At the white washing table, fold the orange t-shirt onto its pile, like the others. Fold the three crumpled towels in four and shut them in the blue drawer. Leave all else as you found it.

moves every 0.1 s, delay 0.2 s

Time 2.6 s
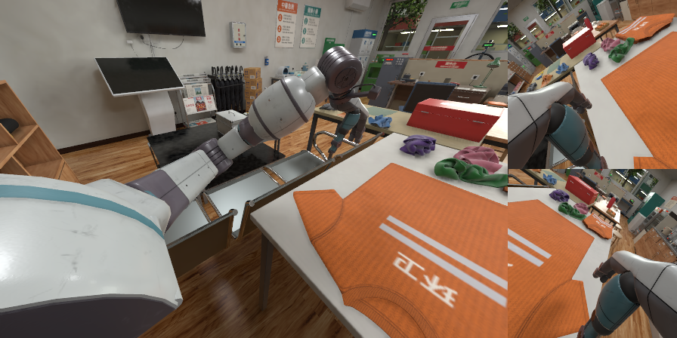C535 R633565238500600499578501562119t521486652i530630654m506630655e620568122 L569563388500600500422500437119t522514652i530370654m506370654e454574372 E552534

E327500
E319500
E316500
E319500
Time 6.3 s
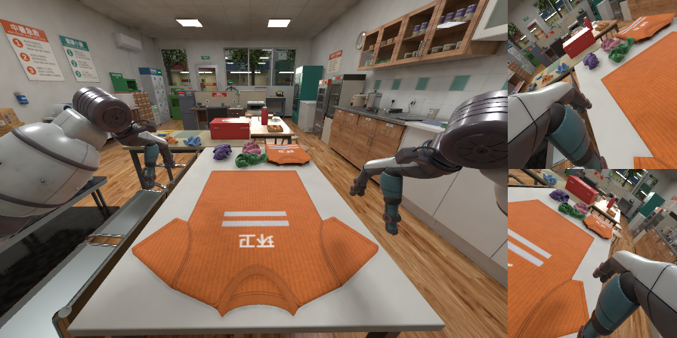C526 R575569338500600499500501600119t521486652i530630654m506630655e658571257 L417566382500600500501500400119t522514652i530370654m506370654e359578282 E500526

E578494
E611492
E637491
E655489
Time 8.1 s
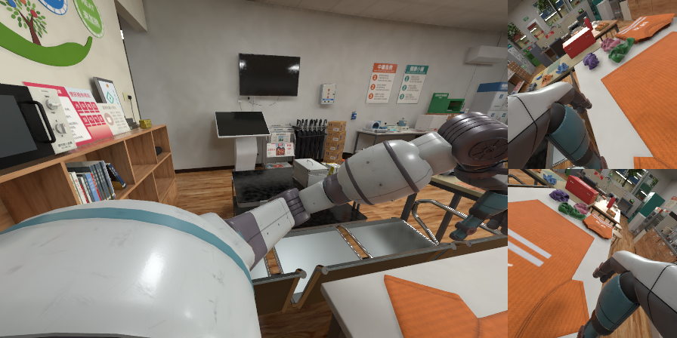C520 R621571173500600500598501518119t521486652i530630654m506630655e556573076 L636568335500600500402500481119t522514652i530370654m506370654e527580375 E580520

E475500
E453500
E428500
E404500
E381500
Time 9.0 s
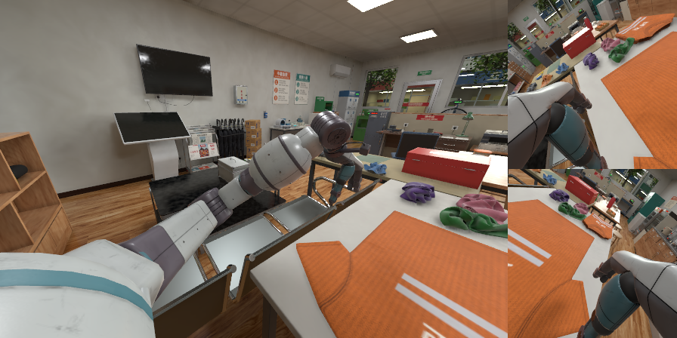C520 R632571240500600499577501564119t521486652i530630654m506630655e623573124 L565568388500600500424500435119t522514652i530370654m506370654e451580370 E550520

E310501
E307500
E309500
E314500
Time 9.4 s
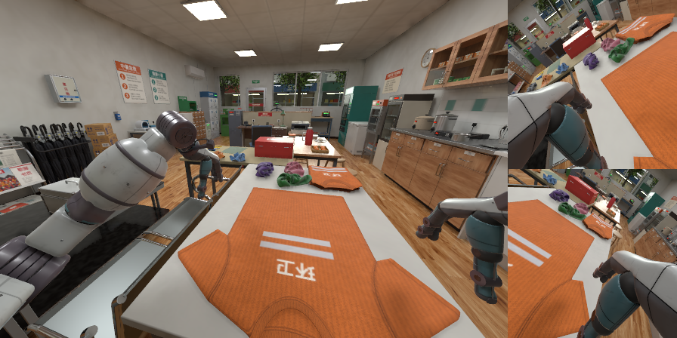C520 R590571326500600499514501599119t521486652i530630654m506630655e660573233 L440568391500600500486500401119t522514652i530370654m506370654e368580301 E508520

E324500
E337500
E353500
E373500
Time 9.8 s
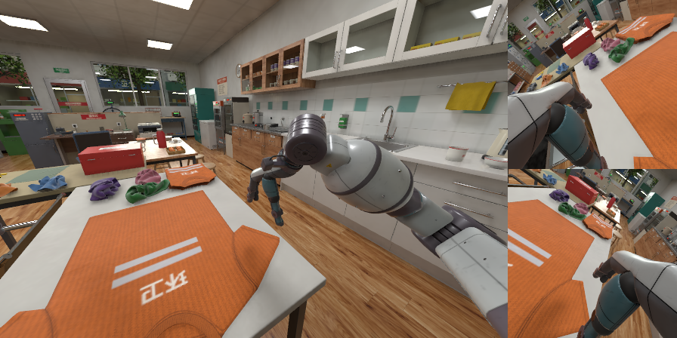C520 R494571361501600500440501580119t521486652i530630654m506630655e610573345 L342568303500600500560500420119t522514652i530370654m506370654e354580188 E464520

E395500
E420500
E447500
hold
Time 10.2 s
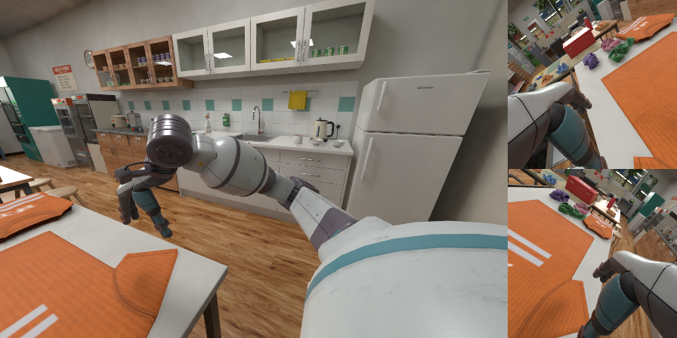C520 R423571338501600500407501536119t521486652i530630654m506630655e529573386 L326568207500600500594500465119t522514652i530370654m506370654e398580116 E431520

hold
hold
hold
hold
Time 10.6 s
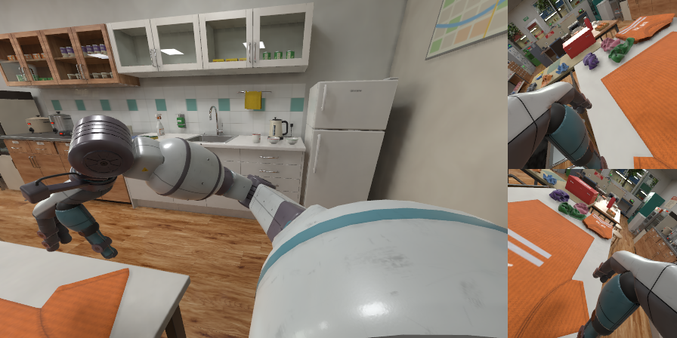C520 R404571322501600500402501518119t521486652i530630654m506630655e500573389 L332568176500600500598500482119t522514652i530370654m506370654e419580100 E421520

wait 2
E505502
E522507
E551517
E585527
E617538
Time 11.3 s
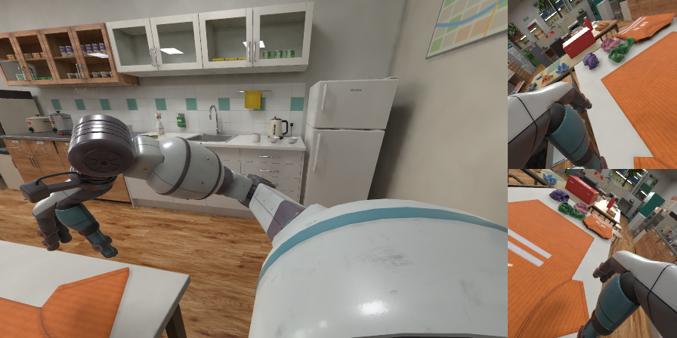C521 R406571324501600500402501520119t521486652i530630654m506630655e503573389 L332568179500600500598500480119t522514652i530370654m506370654e417580101 E422520

E641546
E657551
E663553
E658551
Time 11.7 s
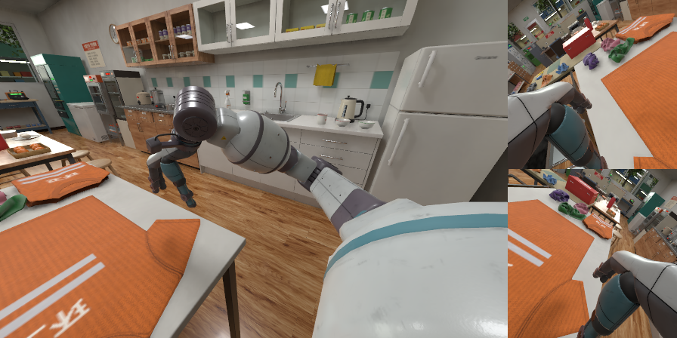C528 R451568353501600500418501557119t521486652i530630654m506630655e566570375 L326565249500600500582500443119t522514652i530370654m506370654e374577144 E445528

E643546
E619538
E587528
E552517
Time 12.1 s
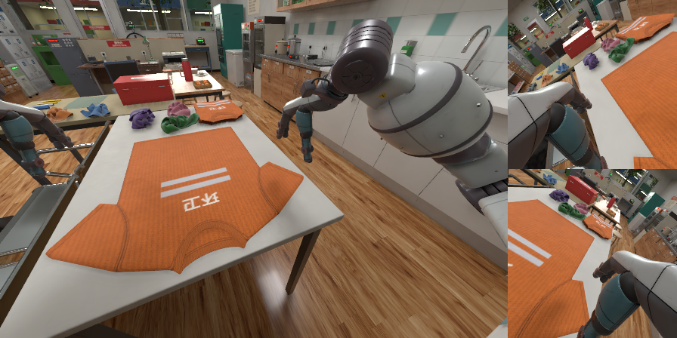C540 R538563358500600500469501595119t521486652i530630654m506630655e642566305 L375561352500600500531500405119t522514652i530370654m506370654e349572239 E482540

hold
hold
hold
hold
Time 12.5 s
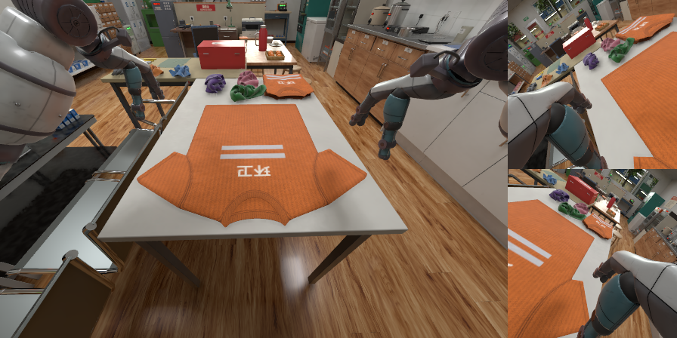C546 R573562342500600499499501600119t521486652i530630654m506630655e657564261 L416559384500600500502500400119t522514652i530370654m506370654e358570284 E499546

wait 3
B500498500
B500494500
B500489500
B500484500
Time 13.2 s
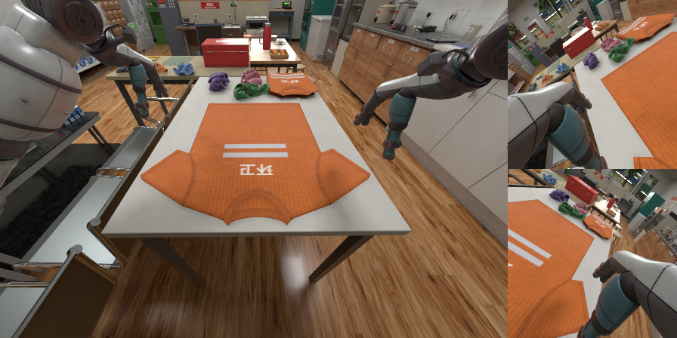C546 R575561341500600499500501600119t521486652i530630654m506630655e658564260 L418559385500600500501500400119t522514652i530370654m506370654e359570285 E500546

B500480500
B500476500
B500473500
B500470500
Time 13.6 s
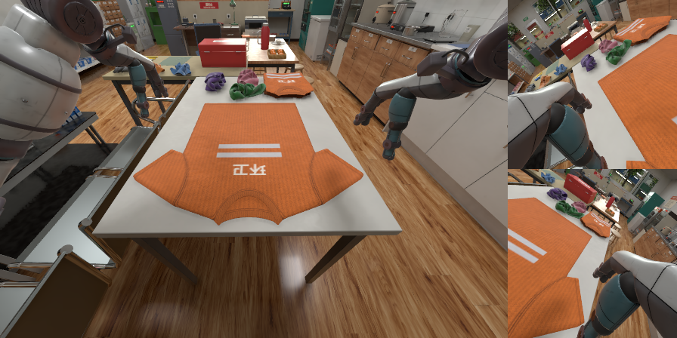C546 R575561341500600499500501600119t521486652i530630654m506630655e657564260 L418559385500600500501500400119t522514652i530370654m506370654e358570285 E500546

B500467500
B500464500
B500462500
B500461500
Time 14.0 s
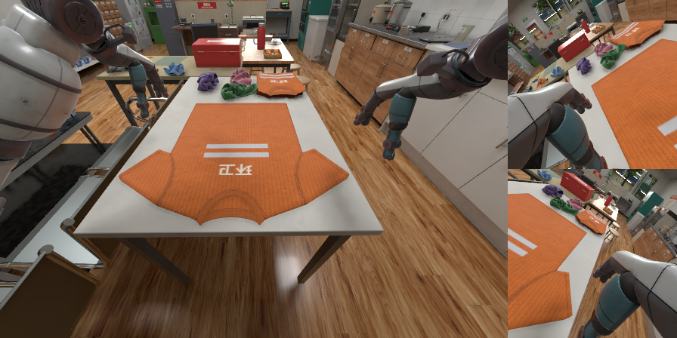C546 R575561341500600499500501600119t521486652i530630654m506630655e656564260 L418559385500600500501500400119t522514652i530370654m506370654e357570285 E500546

B500460500
B500459500
B500459500
B500459500
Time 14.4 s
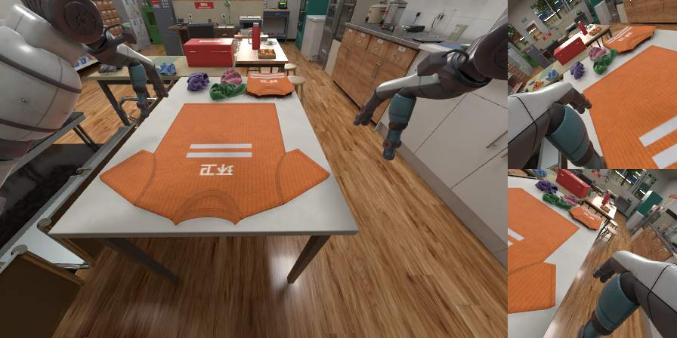C546 R575561341500600499500501600119t521486652i530630654m506630655e656564260 L418559385500600500501500400119t522514652i530370654m506370654e357570285 E500546

B500460500
B500462500
B500464500
B500466500
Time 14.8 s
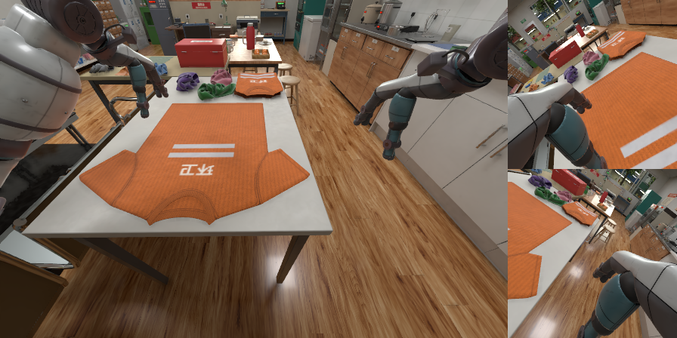C546 R575561341500600499500501600119t521486652i530630654m506630655e656564260 L418559385500600500501500400119t522514652i530370654m506370654e357570285 E500546

B500469500
B500472500
B500475500
B500479500
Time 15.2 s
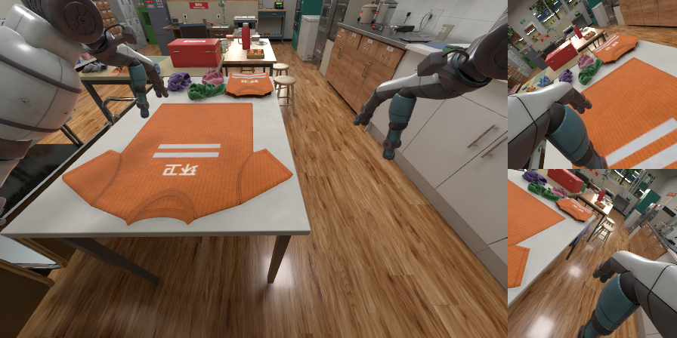C546 R575562341500600499500501600119t521486652i530630654m506630655e656564260 L417559385500600500501500400119t522514652i530370654m506370654e357570285 E500546

B500483500
B500488500
B500492500
hold
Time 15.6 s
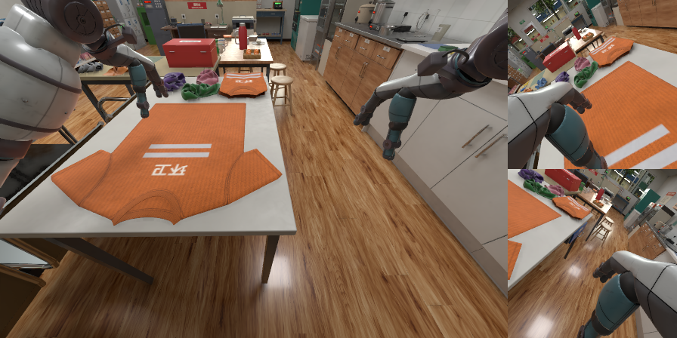C546 R575562341500600499500501600119t521486652i530630654m506630655e657564260 L417559385500600500501500400119t522514652i530370654m506370654e358570285 E500546

B500498501
B500498502
B500496504
B500494506
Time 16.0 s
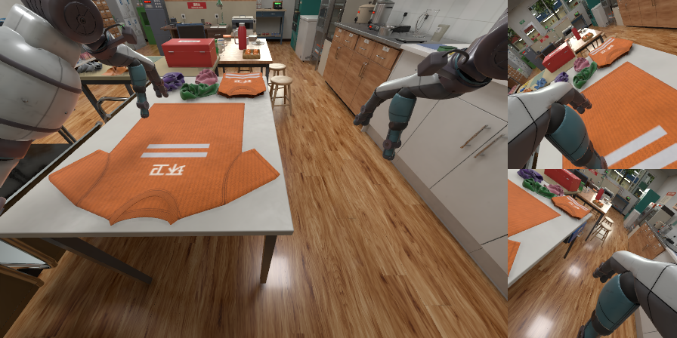C546 R575561341500600499500501600119t521486652i530630654m506630655e658564260 L418559385500600500501500400119t522514652i530370654m506370654e359570285 E500546

B500492508
B500491509
B500489511
B500487513
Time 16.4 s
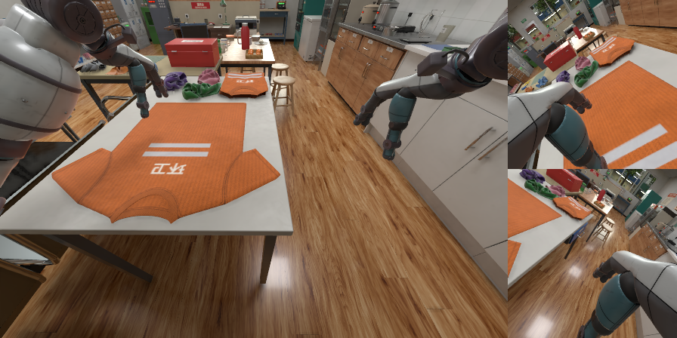C546 R575561341500600499500501600119t521486652i530630654m506630655e658564259 L418559385500600500501500400119t522514652i530370654m506370654e359570286 E500546

B500485515
B500484517
B501482519
B501480520
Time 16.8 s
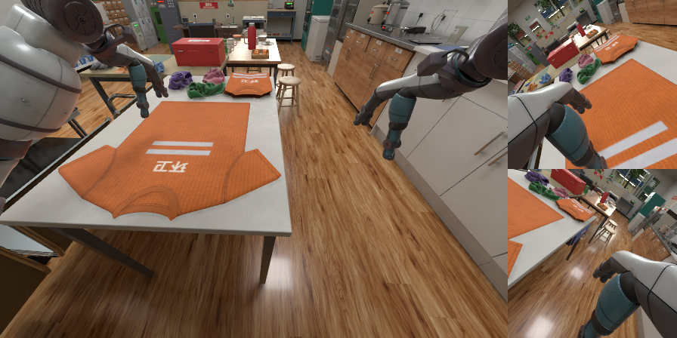C546 R575561341500600499500501600119t521486652i530630654m506630655e657564259 L418559385500600500501500400119t522514652i530370654m506370654e359570286 E500546

B501479522
B500477523
B500476525
B500474526
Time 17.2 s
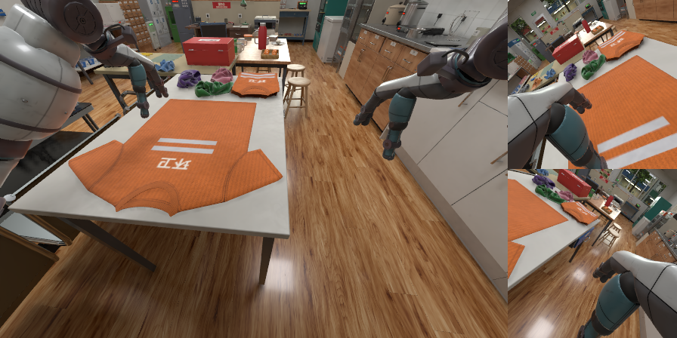C546 R575561341500600499500501600119t521486652i530630654m506630655e657564258 L418559385500600500501500400119t522514652i530370654m506370654e359570286 E500546

B501473528
B501471529
B501470531
B501469532
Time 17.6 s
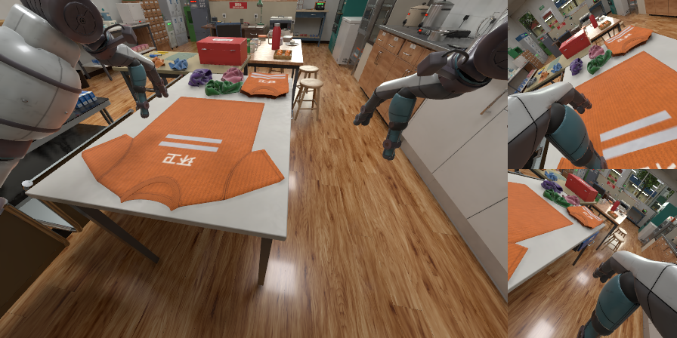C546 R575561341500600499500501600119t521486652i530630654m506630655e657564258 L418559385500600501501501400119t522514652i530370654m506370654e359570287 E500546

B501468534
B501466535
B501465536
B501464536
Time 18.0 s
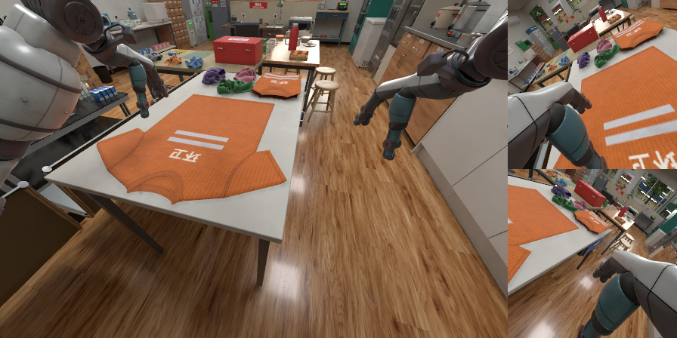C546 R575561341500600499500501600119t521486652i530630654m506630655e657564258 L418559385500600501501501400119t522514652i530370654m506370654e359570287 E500546

B501463537
B501462539
B502461540
B502460541
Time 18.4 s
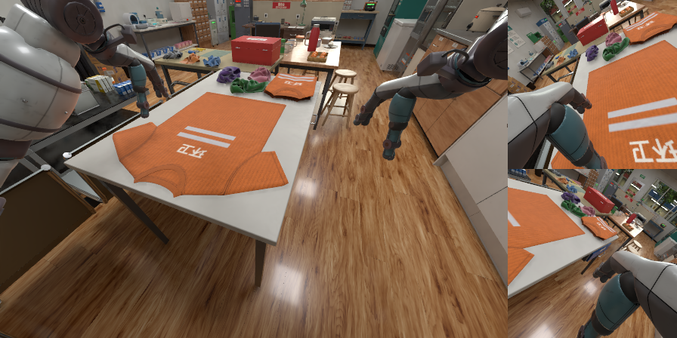C546 R575561341500600499500501600119t521486652i530630654m506630655e657564258 L418559385500600501501501400119t522514652i530370654m506370654e358570287 E500546

B502460541
B501459542
B501459543
B502458544
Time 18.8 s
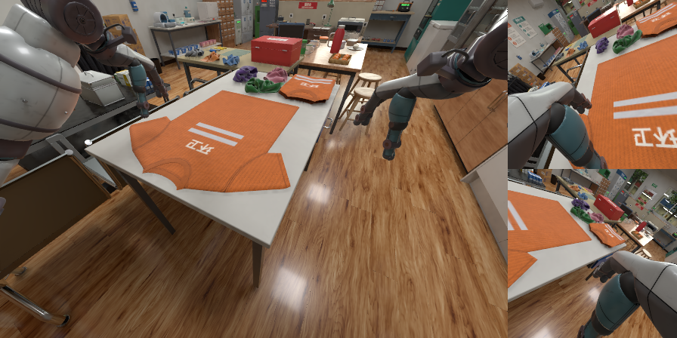C546 R575561341500600499500501600119t521486652i530630654m506630655e657564257 L418559385500600501501501400119t522514652i530370654m506370654e358570287 E500546

B502457544
B502456544
B502456544
B502456545
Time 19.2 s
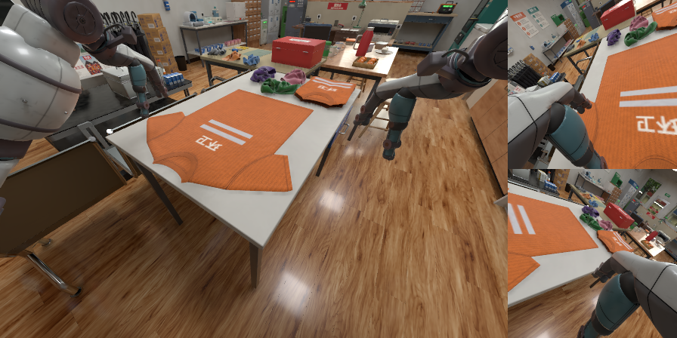C546 R575561341501600499500501600119t521486652i530630654m506630655e657564257 L418559385500600501501501400119t522514652i530370654m506370654e358570287 E500546

B501456545
B501456546
B502456545
B502456545
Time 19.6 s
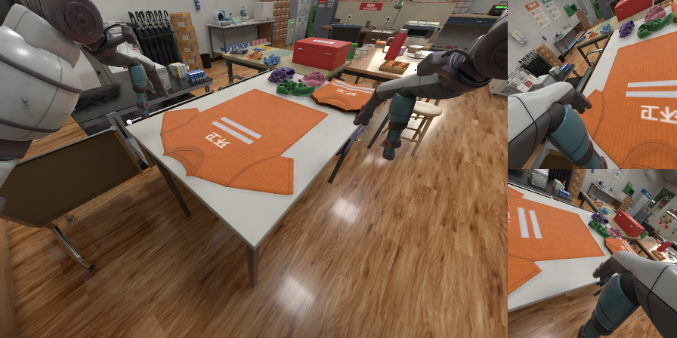C546 R575561341500600499500501600119t521486652i530630654m506630655e657564257 L418559385500600501501501400119t522514652i530370654m506370654e358570287 E500546

B502456545
B502456545
B502457545
B502457545
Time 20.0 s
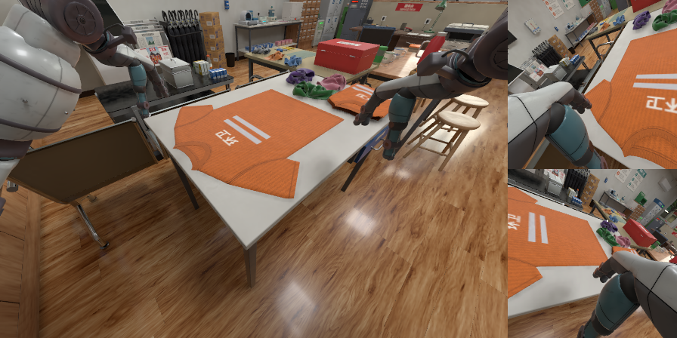C546 R575561341500600499500501600119t521486652i530630654m506630655e657564257 L418559385500600501501501400119t522514652i530370654m506370654e358570287 E500546

B502457544
B502457543
B501458543
B501459543
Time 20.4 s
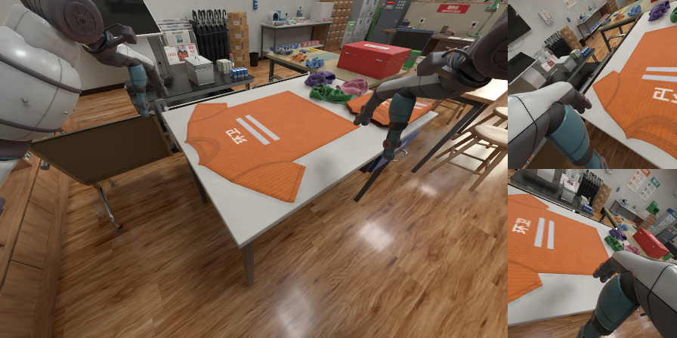C546 R575561341500600499500501600119t521486652i530630654m506630655e657564258 L418559385500600501501501400119t522514652i530370654m506370654e358570287 E500546

B501460542
B502460541
B502461540
B502461539
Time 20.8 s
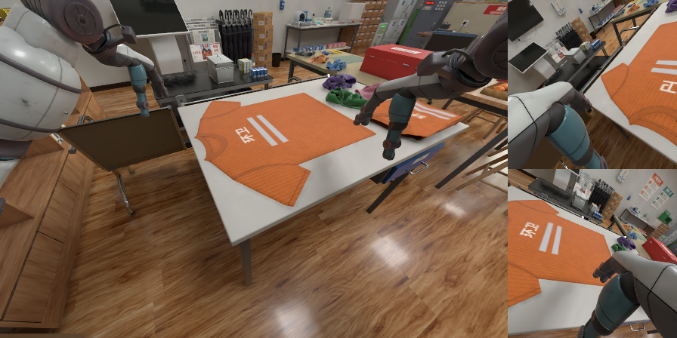C546 R575561341500600499500501600119t521486652i530630654m506630655e657564258 L418559385500600501501501400119t522514652i530370654m506370654e358570287 E500546

B501463538
B501464537
B501465536
B501466535
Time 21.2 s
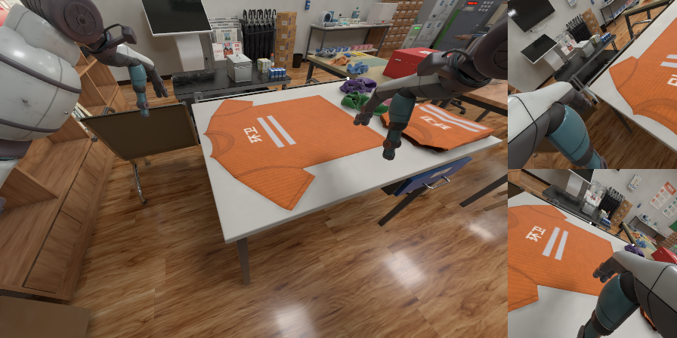C546 R575561341500600499500501600119t521486652i530630654m506630655e657564258 L418559385500600501501501400119t522514652i530370654m506370654e358570287 E500546

B501467534
B501468533
B501469531
B501471530
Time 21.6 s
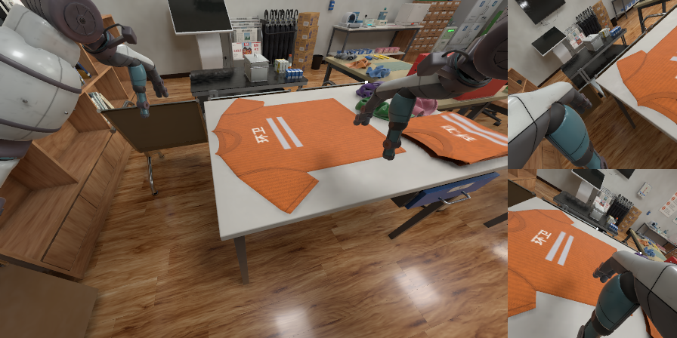C546 R575561341500600499500501600119t521486652i530630654m506630655e657564258 L418559385500600501501501400119t522514652i530370654m506370654e358570287 E500546

B501472528
B500474527
B500475525
B500477524
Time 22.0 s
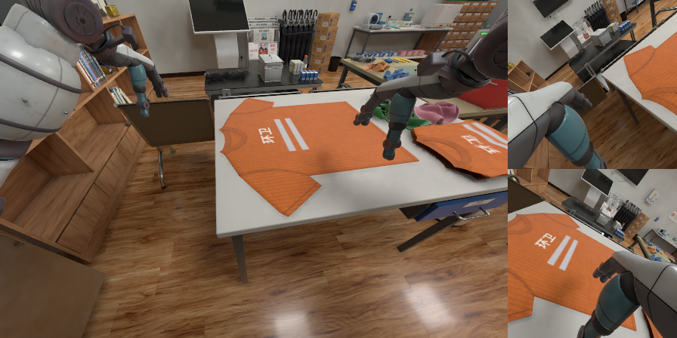C546 R575561341500600499500501600119t521486652i530630654m506630655e657564258 L418559385500600501501501400119t522514652i530370654m506370654e358570287 E500546

B501478523
B501480521
B501481519
B500483517
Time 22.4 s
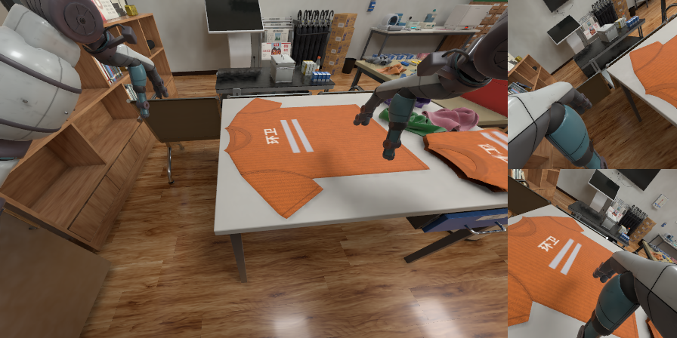C546 R575561341500600499500501600119t521486652i530630654m506630655e657564259 L418559385500600501501501400119t522514652i530370654m506370654e359570286 E500546

B500485516
B500487514
B500488512
B500490510
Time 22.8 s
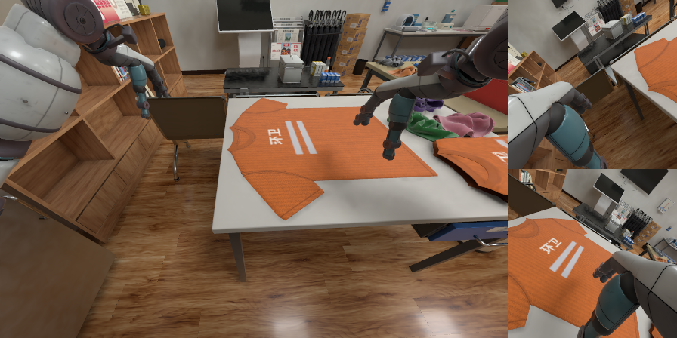C546 R575561341500600499500501600119t521486652i530630654m506630655e657564259 L418559385500600501501501400119t522514652i530370654m506370654e359570286 E500546

B500492508
B500494506
B500495505
hold
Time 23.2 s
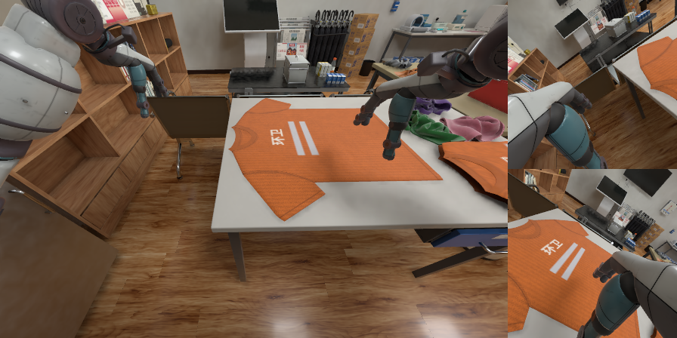C546 R575561341500600499500501600119t521486652i530630654m506630655e657564259 L418559385500600501501500400119t522514652i530370654m506370654e359570286 E500546

B500498501
B500497500
B500493500
B500489500
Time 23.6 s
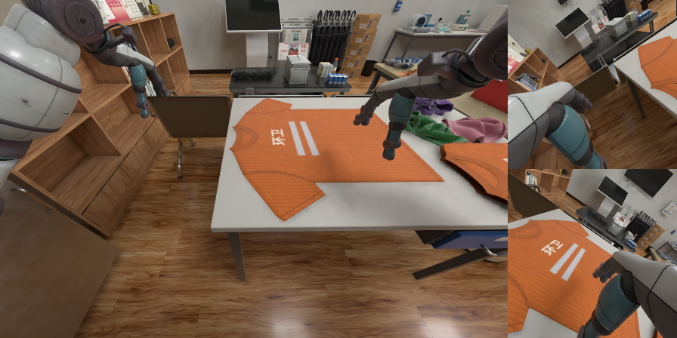C546 R575561341500600499500501600119t521486652i530630654m506630655e658564260 L418559385500600500501500400119t522514652i530370654m506370654e359570285 E500546

B500483500
B500479500
B500474500
B500471500
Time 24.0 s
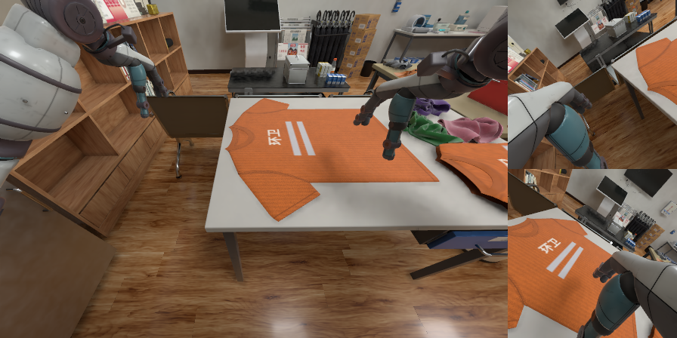C546 R575561341501600499500501600119t521486652i530630654m506630655e657564260 L418559385500600500501500400119t522514652i530370654m506370654e358570285 E500546

B500468501
B500465501
B500463500
B500461500
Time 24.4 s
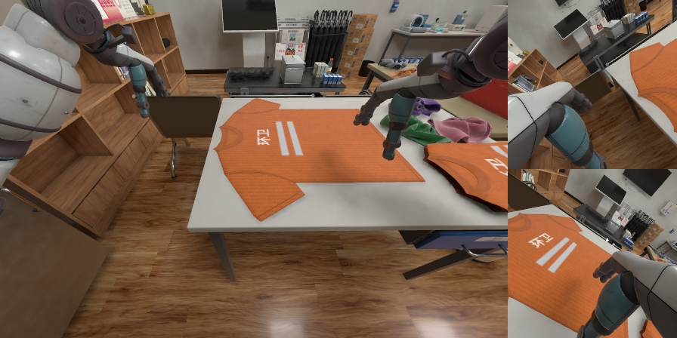C546 R575561341500600499500501600119t521486652i530630654m506630655e656564260 L418559385500600500501500400119t522514652i530370654m506370654e357570285 E500546

B500460500
B500459500
B500460500
B500460500
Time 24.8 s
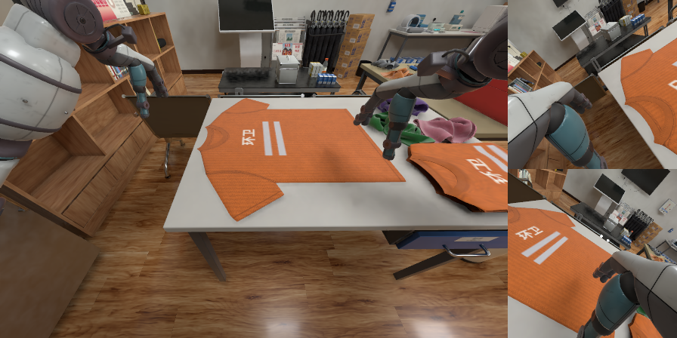C546 R575561341500600499500501600119t521486652i530630654m506630655e656564260 L418559385500600500501500400119t522514652i530370654m506370654e357570285 E500546

B500462500
B500464500
B500466500
B500469500
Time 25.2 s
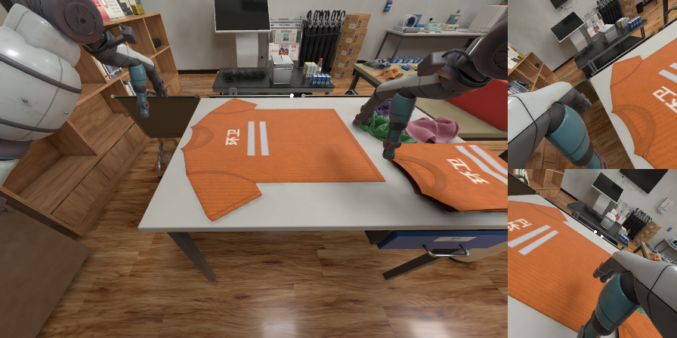C546 R575561341500600499500501600119t521486652i530630654m506630655e656564260 L418559385500600500501500400119t522514652i530370654m506370654e357570285 E500546

B500473500
B500477500
B500481500
B500485500
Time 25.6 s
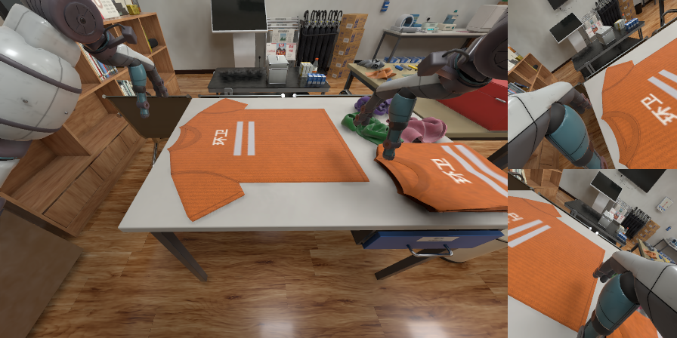C546 R575562341500600499500501600119t521486652i530630654m506630655e656564260 L417559385500600500501500400119t522514652i530370654m506370654e357570285 E500546

B500490500
hold
hold
hold
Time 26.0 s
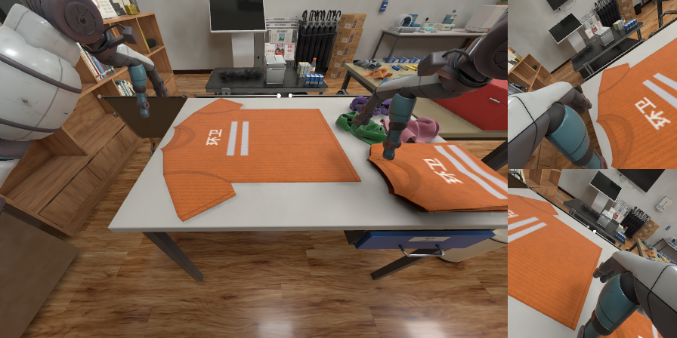C546 R575562341500600499500501600119t521486652i530630654m506630655e657564260 L417559385500600500501500400119t522514652i530370654m506370654e358570285 E500546

R499501503t500502501i500498501m500498500 L500502497t500498501i500502501m500502500
R501503507t500505501i500494501m500494500 L503503494t500495501i500506501m500506500
R502505513t500509501i500491501m500491500 L505506490t500492501i500509501m500509500
R501506516t500510501i500490500m500489500 L505508487t500490501i500510500m500511500
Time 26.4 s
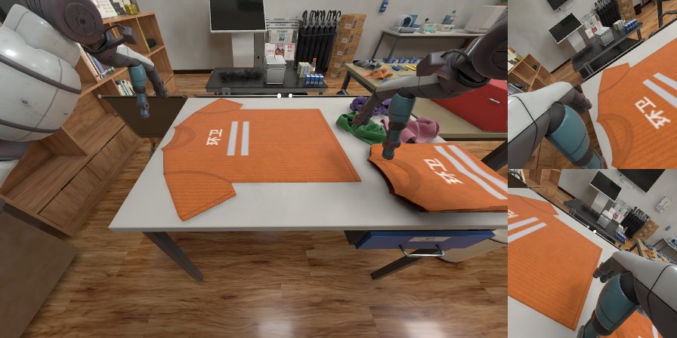C546 R575562342500600499500501600119t521488652i530628654m506629654e658564260 L418559384500600501501501400119t522512652i530372654m506371654e359570285 E500546

R501508519t500511500i500491500m500489500 L505511484t500489500i500510500m500511500
R501509521t500511500i500490500m500489500 L506512483t500489500i500510500m500511500
R501511521t500511500i500490500m500489500 L507513482t499489500i500510500m500511500
R501511520t500511500i500489500m500489500 L506513483t499489500i500510500m500511500
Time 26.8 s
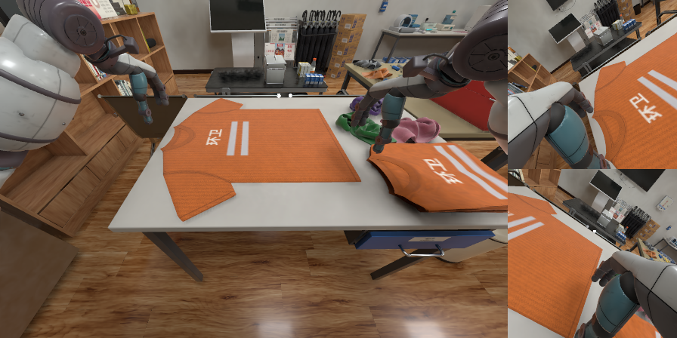C546 R575564349500600499500501600095t522500653i530616655m506616654e656566263 L420563379500600501501501400095t522500653i530385655m506384654e357572282 E500546

R501512518t500511500i500489500m500489500 L505514485t500489500i500511500m500511500
R501512517t500510500i500489500m500489500 L505514486t500490500i500511500m500511500
R501513516t500510500i500495500m500494500 L505515487t500490500i500510500m500505500
R500514514501500500500t500502500i500495500m500495500 L505515488t500498500i500504500m500505500
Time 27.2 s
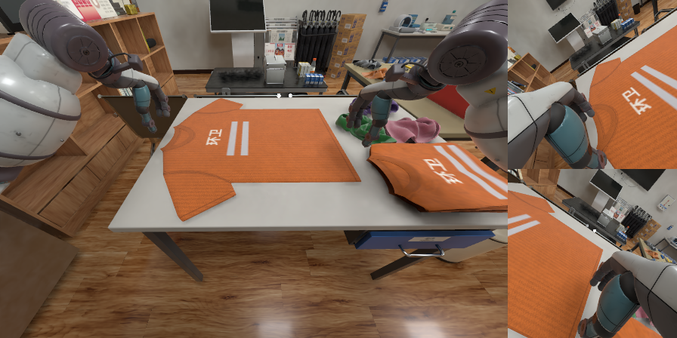C546 R575569357500600499500501600068t522514653i530602655m506602655e653568266 L422568372500600501501501400069t521487653i530398655m506398654e355576277 E500546

R500514512t500502500i500496500m500496500 L504516490t500498500i500503500m500504500
R500514511t500498500i500499500m500499500 L503516491t500498500
R501514509t500505499i500496499m500498499 L503516492t500496500i500504500m500501500
R501515507t500501500i500499500m500499500 L502516494499500500500t500499500i500501500m500501500
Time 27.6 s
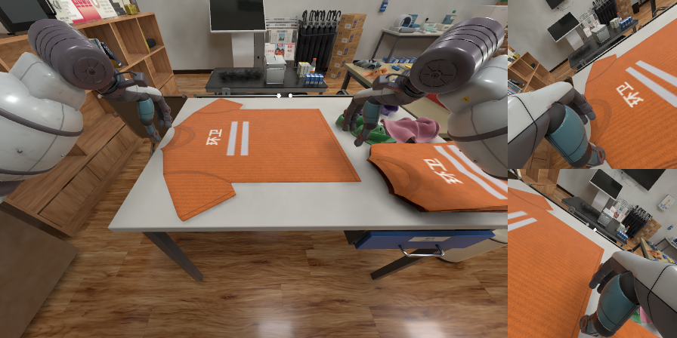C546 R576575362500600499500501600056t522519653i530595655m506595655e652571267 L424574368500600501501501400056t521482653i530405655m506405654e353578273 E500546

R501516505t500501500m500499500 L501517496t500499500
R500516503t500506500i500496500m500497500 L501517497i500498500
R500516501t500501500i500501500m500499500 L501517498i500499500
R500517500i500501500m500500501 L501517499
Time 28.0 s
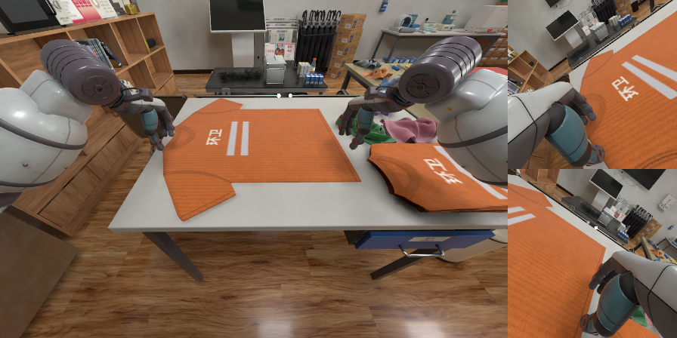C546 R576581365500600500500500600054t522520653i530594655m506595654e651573266 L425581365500600500501500400053t521479653i530407655m506406654e352581269 E500546

R500518500m500501500 L500519500
R500519500e500509493 L500519501e497504491
R500518500 L499518500
R500516500 L500516500
